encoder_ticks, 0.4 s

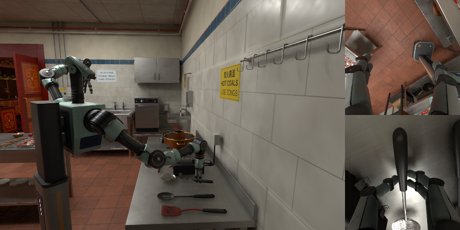R joints 37 28 60 -158 100 -40, 574 -469 39, 1 1 -100, -89 -45 -1, 14, tips 0 -16 145, 12 16 146, -12 15 146. L joints 16 137 84 -44 110 -94, 324 497 583, 0 0 -100, 0 -100 0, 126, tips 0 75 145, 12 -74 147, -12 -74 147. Torso joints 705. Camera -357 -1069 628, 74 66 -15, 67 -75 0
2473,2361,2733,255,3183,1588,14,0,-16,145,12,16,146,-12,15,146,2230,3609,3008,1546,3301,978,126,0,75,145,12,-74,147,-12,-74,147,705

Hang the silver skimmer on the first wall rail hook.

2476,2366,2749,260,3203,1592,0,0,15,127,12,-9,135,-12,-9,134,2231,3608,3008,1546,3301,978,126,0,75,145,12,-74,147,-12,-74,147,705
